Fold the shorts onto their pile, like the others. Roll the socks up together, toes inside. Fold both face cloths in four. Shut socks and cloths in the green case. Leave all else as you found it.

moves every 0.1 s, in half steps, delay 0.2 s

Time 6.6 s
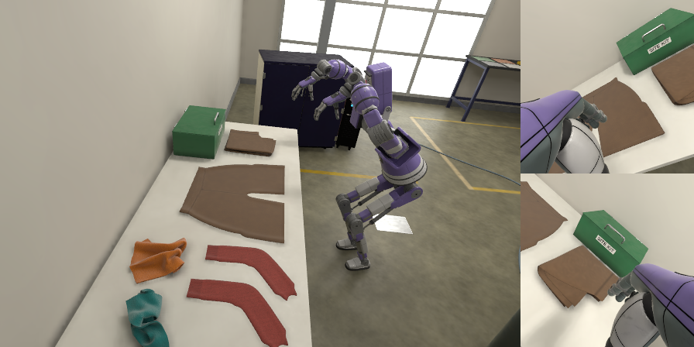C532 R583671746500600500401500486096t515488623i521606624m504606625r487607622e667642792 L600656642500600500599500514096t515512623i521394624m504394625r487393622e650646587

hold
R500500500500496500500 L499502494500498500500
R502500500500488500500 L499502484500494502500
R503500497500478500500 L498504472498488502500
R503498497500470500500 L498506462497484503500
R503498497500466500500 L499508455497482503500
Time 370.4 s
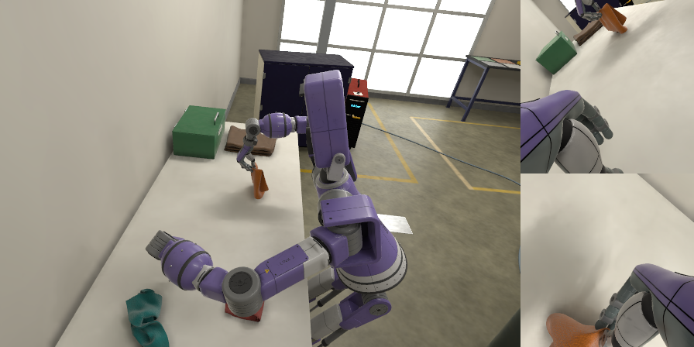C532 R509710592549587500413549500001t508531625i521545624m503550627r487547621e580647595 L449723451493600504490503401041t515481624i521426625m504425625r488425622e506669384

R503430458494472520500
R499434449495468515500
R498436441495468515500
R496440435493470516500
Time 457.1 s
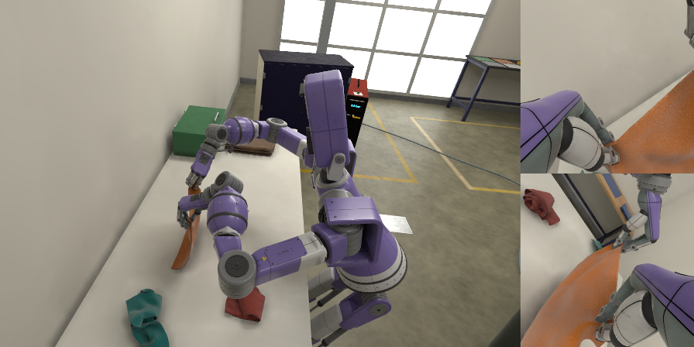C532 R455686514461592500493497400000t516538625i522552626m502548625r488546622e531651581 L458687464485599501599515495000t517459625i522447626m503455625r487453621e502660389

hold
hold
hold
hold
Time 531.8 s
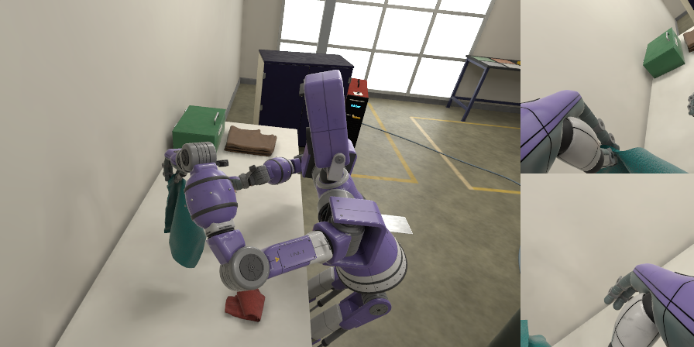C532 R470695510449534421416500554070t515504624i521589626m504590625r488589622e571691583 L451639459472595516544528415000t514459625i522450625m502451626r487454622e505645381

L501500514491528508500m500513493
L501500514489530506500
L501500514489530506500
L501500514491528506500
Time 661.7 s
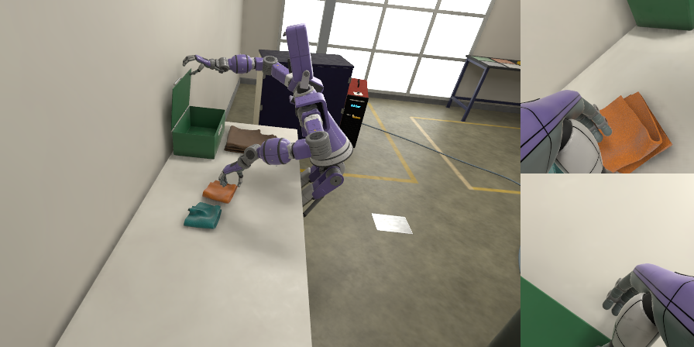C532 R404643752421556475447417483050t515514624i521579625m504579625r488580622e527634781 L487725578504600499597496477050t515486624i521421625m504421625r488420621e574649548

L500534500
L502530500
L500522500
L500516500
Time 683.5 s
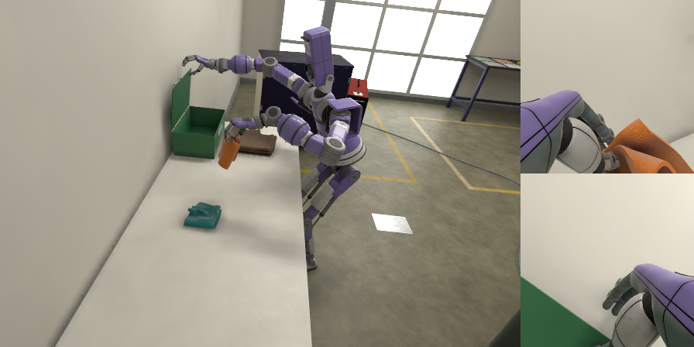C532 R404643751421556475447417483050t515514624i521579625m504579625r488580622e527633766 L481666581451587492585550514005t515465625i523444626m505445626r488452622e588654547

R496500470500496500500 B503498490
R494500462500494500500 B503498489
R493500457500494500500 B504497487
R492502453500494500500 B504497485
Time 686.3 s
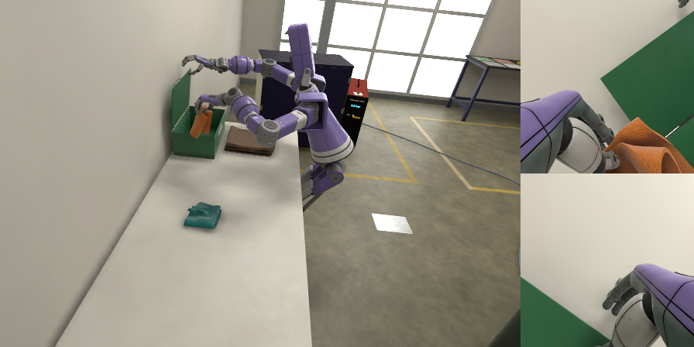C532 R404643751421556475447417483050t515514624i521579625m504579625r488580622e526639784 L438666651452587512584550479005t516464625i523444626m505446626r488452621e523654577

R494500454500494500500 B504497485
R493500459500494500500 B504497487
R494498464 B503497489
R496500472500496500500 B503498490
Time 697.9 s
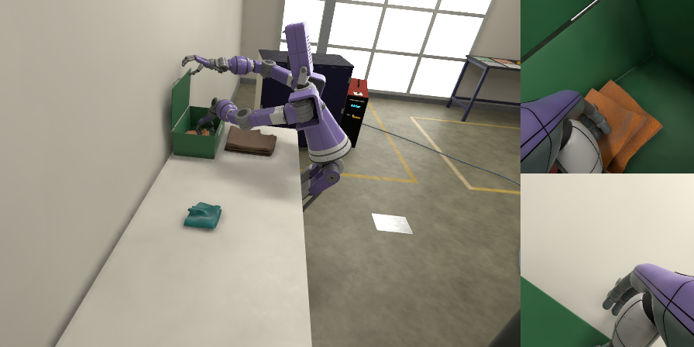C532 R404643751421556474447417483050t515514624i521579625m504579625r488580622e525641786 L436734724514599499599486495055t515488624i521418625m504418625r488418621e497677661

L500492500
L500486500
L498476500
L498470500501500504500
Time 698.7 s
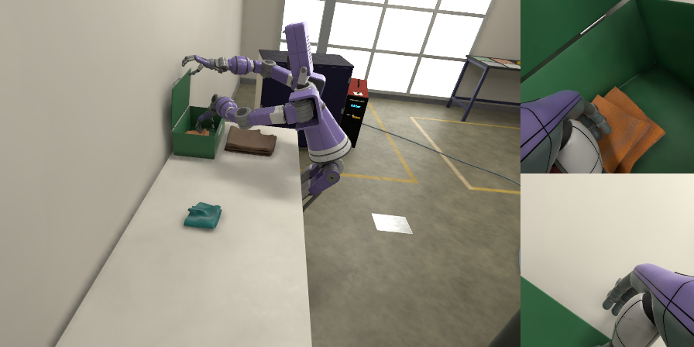C532 R404643751421556474447417483050t515514624i521579625m504579625r488580622e525641786 L435727725513599499599487495055t515488624i521418625m504418625r488418621e495674660

L492480500
L496494499
hold
hold
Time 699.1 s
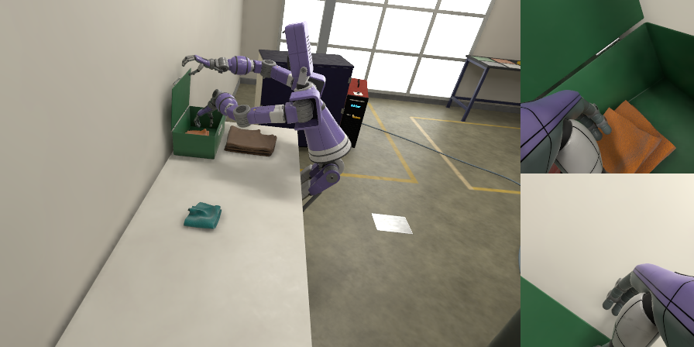C532 R404643751421556474447417483050t515514624i521579625m504579625r488580622e525641786 L433719725507600500600493495055t515488624i521418625m504418625r488418621e494671658

L498480500500500502500
L498458498501500504500
L494434493499500506500
L495426487500500508500
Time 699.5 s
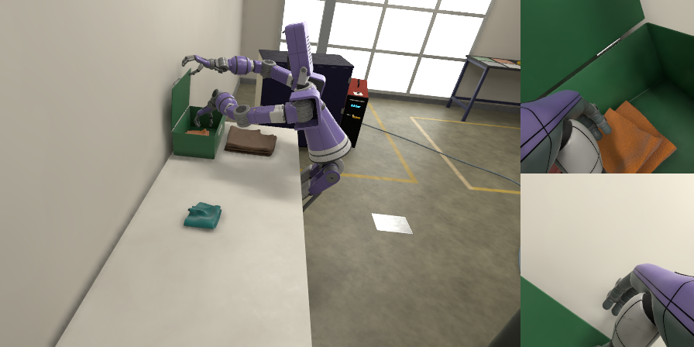C532 R404643751421556474447417483050t515514624i521579625m504579625r488580622e525641786 L433718725507600500600493495055t515488624i521418625m504418625r488418621e494670658

L492418479502502508500
L491422467501504504500e488462464
L494430452500506502500
L497442439498508500500
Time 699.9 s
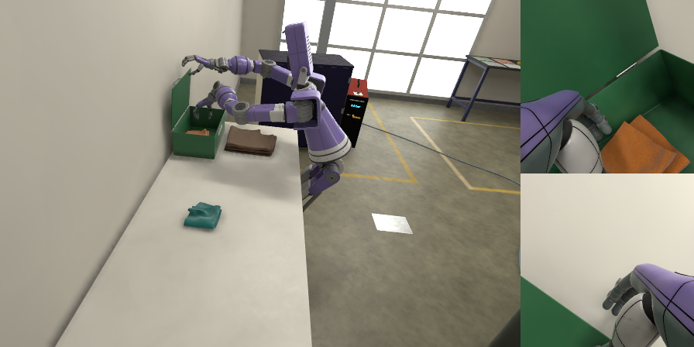C532 R404643751421556474447417483050t515514624i521579625m504579625r488580622e525641786 L431703722501600500600499495055t515488624i521418625m504418625r488418621e492665654

L497454429500510500500
L496460423500510500500
L497474417500508498500
L496484415500510498500
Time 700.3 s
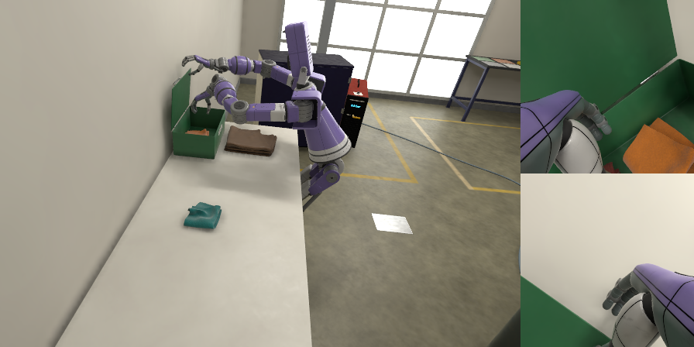C532 R404643751421556474447417483050t515514624i521579625m504579625r488580622e525641786 L430690710499600500599501489055t515488624i521418625m504418625r488418621e490660642

L496494415500510498500e512500422
L494500415500512500500e516500421
L495502411500512500500
L496502413500512500500
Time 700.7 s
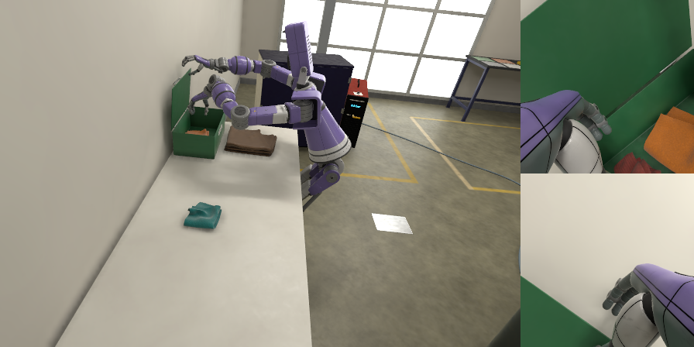C532 R404643751421556474447417483050t515514624i521579625m504579625r488580622e525641786 L430686693500600500598500482055t515488624i521418625m504418625r488418621e491660626

L496498415500510498500
L496500415500510498500
L496504413500512500500
L498510413500512500500
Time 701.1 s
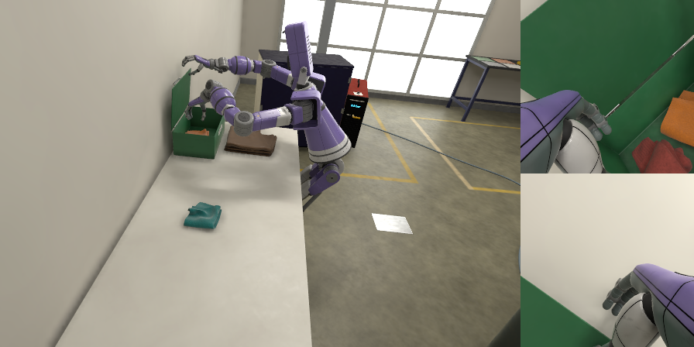C532 R404643751421556474447417483050t515514624i521579625m504579625r488580622e525641786 L429687675500600500597500474055t515488624i521418625m504418625r488418621e496661611

L499518416500512500500e535500443
L499524418500512500500
L499524427500510500500
L499524437500508498500
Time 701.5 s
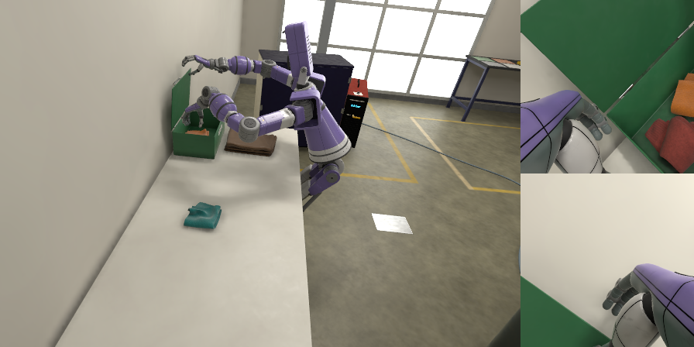C532 R404643751421556474447417483050t515514624i521579625m504579625r488580622e525641786 L429689656500600500594500466055t515488624i521418625m504418625r488418621e503662598

L500518453500506500500
L501514467500506500500
L500508482
hold
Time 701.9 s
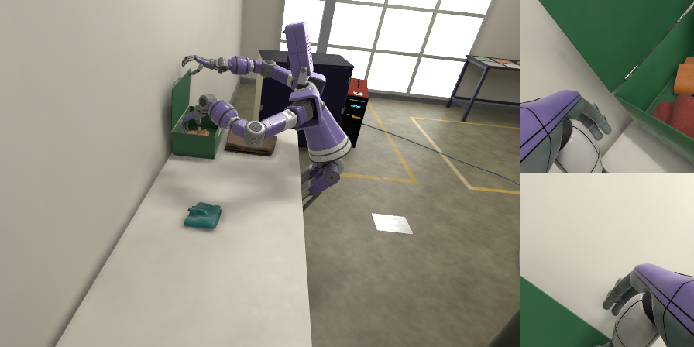C532 R404643751421556474447417483050t515514624i521579625m504579625r488580622e525641786 L429693643500600500591500460055t515488624i521418625m504418625r488418621e509663591

hold
hold
R500500502
R501500506 B499501502
R503500514500502500500 B499501504
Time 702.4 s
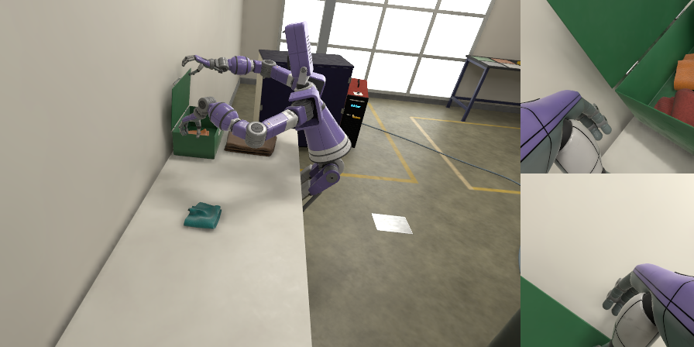C532 R404643751421556474447417483050t515514624i521579625m504579625r488580622e525641786 L429694641500600500591500458055t515488624i521418625m504418625r488418621e510663589

R504500520 B499502506
R503500526500504500500 B498502507
R505498532500504500500 B497503509
R508502537500504500500 B497504511
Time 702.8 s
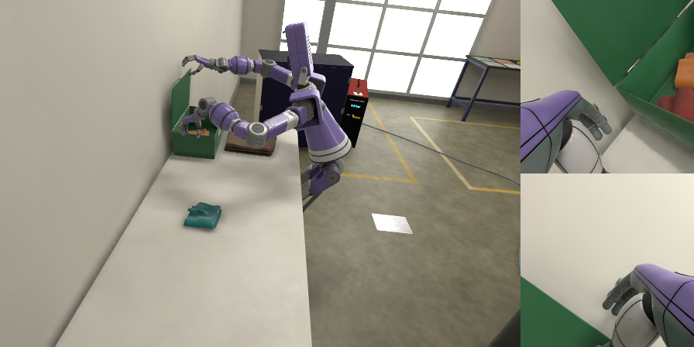C532 R404643751421556474447417483050t515514624i521579625m504579625r488580622e526640786 L429694639500600500591500459055t515488624i521418625m504418625r488418621e512663588

R509498543500504500500 B497505513
R508500547500506500500 B496505514
R509500553500508500500 L500500500 B495505516
R511500559500508500500 B495506518
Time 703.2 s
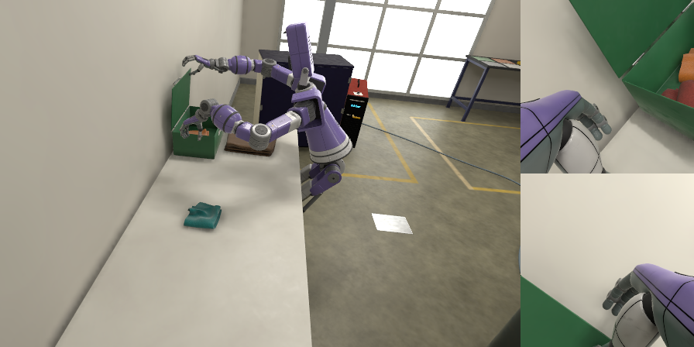C532 R404643751421556474447417483050t515514624i521579625m504579625r488580622e526639785 L432694632500600500592500462055t515488624i521418625m504418625r488418621e515663584

R511498563500508500500 B495506519
R512498567500508500500 B495507520
R513502571500508500500 B494507521
R514500575500508500500 B494508522
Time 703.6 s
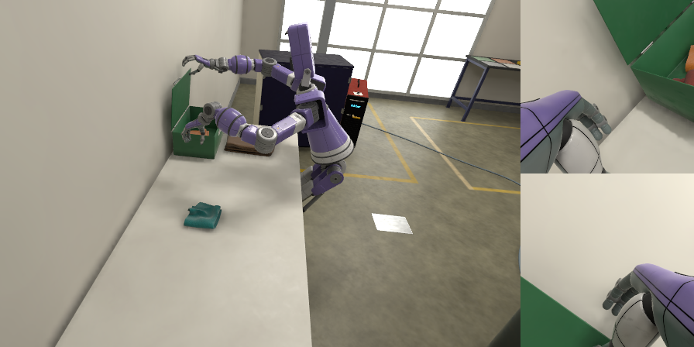C532 R404642751421556475447417483050t515514624i521579625m504579625r488580622e526637783 L436694622500600500594500466055t515488624i521418625m504418625r488418621e522663578

R514500577500510500500 B493508523
R516500583500510500500 B493508524
R515500581500510500500 B493508524
R516498586500510500500 B493508525
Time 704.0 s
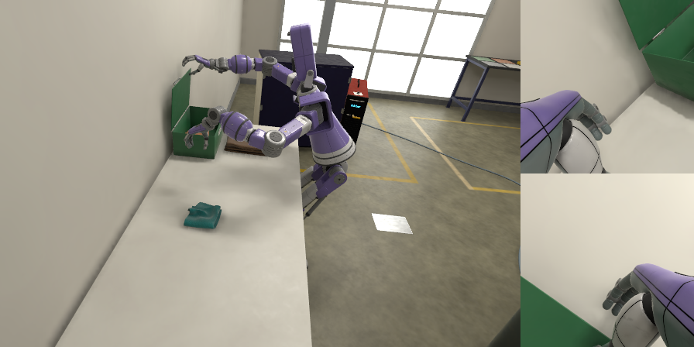C532 R404643751421556475447417483050t515514624i521579625m504579625r488580622e527635779 L443694608500600500596500473055t515488624i521418625m504418625r488418621e531663570

R516502585500510500500 B493508526
R516500585500510500500 B493508526
R516500586500512498500 B493509526
R516498585500512500500 B493509525
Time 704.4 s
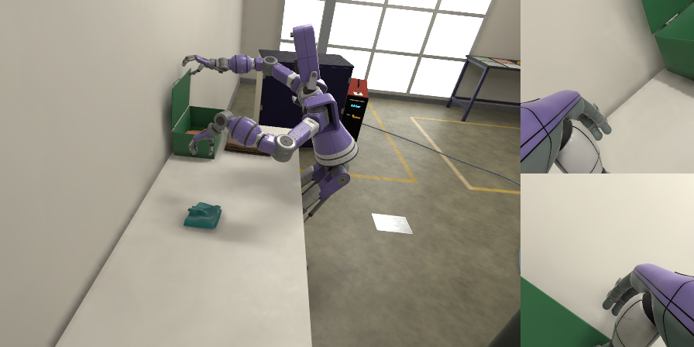C532 R404643752421556474447417483050t515514624i521579625m504579625r488580622e527634776 L451694594500600500598500480055t515488624i521418625m504418625r488418621e542663562

R515500581500510500500 B493508524
R516502583500510500500e519488514 B493508524
R515500581500510500500e517488513 B494508524
R514498577502510500500e517496515 B494508523
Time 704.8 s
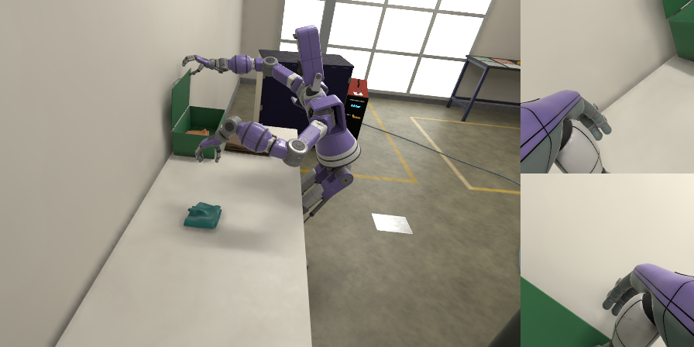C532 R404643751421556475447417483050t515515624i521579625m504579625r488580622e527633771 L460694579500600500599500487055t515488624i521418625m504418625r488418621e554663554

R513502571502508500500 B494507522
R513500571500508500500 B494507521
R513500571500508500500 B494507521
R511500561500508500500 B495507519
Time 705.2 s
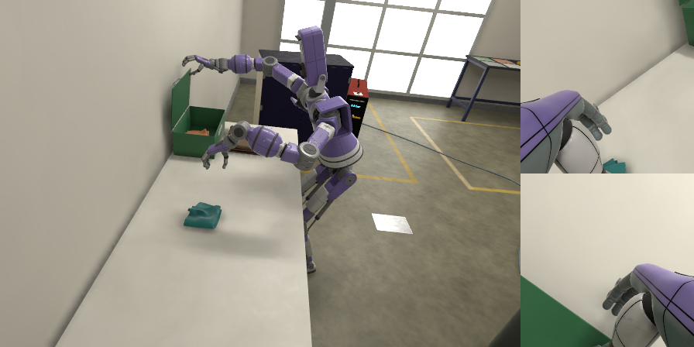C532 R404643751421556475447417483050t515515624i521579625m504579625r488580622e527632766 L470694567500600500600500494055t515488624i521418625m504418625r488418621e565663548

R510500555500508500500 B495506517
R507500554500508500500 B496505516
R508500549500506500500 B496505515
R507500543500504500500 B497504513
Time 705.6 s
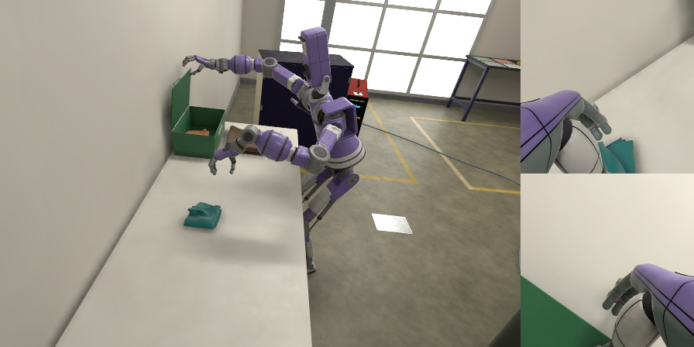C532 R404643751421556475447417483050t515515624i521579625m504579625r488580622e527633762 L479694557500600500600500499055t515488624i521418625m504418625r488418621e574663544

R506500538500504500500 B497504511
R504502530500504500500 B497503509
R505502523 B498502507
R504500518500502500500 B498502506
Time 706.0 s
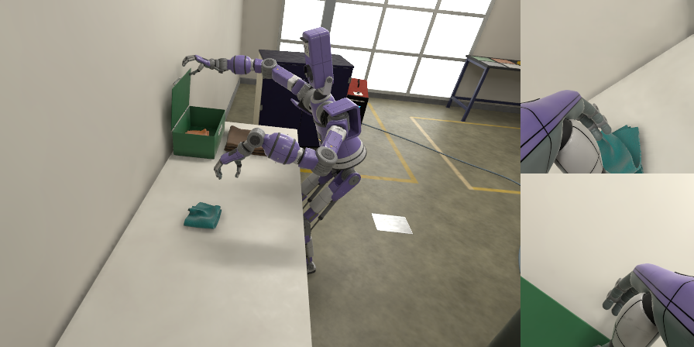C532 R404643751421556475447417483050t515515624i521579625m504579625r488580622e526633758 L485694550500600500600500503055t515488624i521418625m504418625r488418621e582663541

R501500512
R499500506 B500501502
R500500502
hold
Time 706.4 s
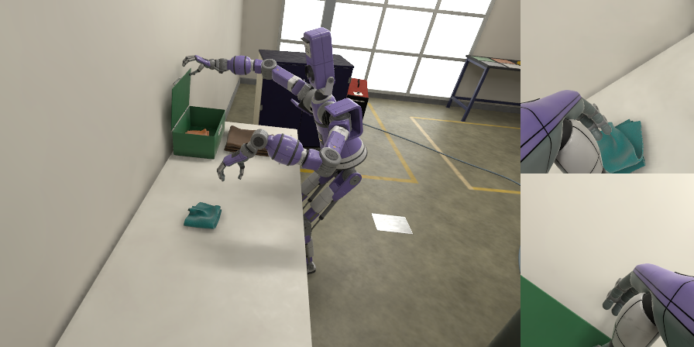C532 R404643751421556474447417483050t515515624i521579625m504579625r488580622e526634757 L488694548500600500600500505055t515488624i521418625m504418625r488418621e584663540

hold
hold
L494514491t500499500r500502500
L486528481500502498500t501491500i500505500m500502500
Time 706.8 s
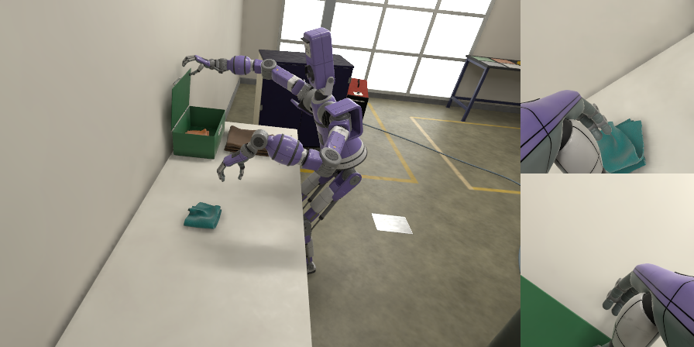C532 R404643751421556474447417482050t515515624i521579625m504579625r488580622e526634757 L488694548500600500600500505055t515488624i521418625m504418625r488418621e584663540

L477546470500504498500t500498500i500502500
L474558465500506498500t500492500i500505500m500503500
L476566462500506498500t500503500i499500500m500501500
L476566466500504498500t500503500i500499500
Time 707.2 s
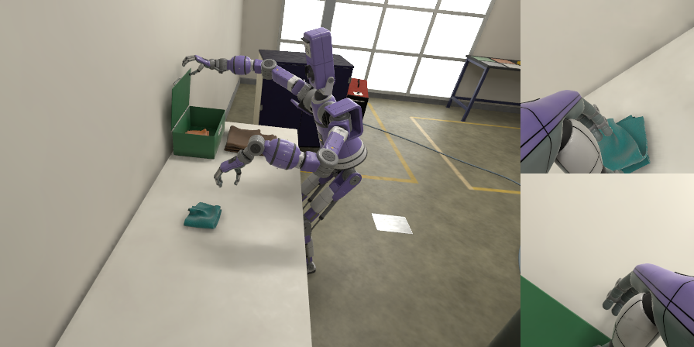C532 R404643751421556474447417482050t515515624i521579625m504579625r488580622e526634757 L484701543501600500600499503048t515483624i521421625m504420625r488420621e582665541

L477570470500504498500
L478572474500506498500
L479574476
L481574479500504500500
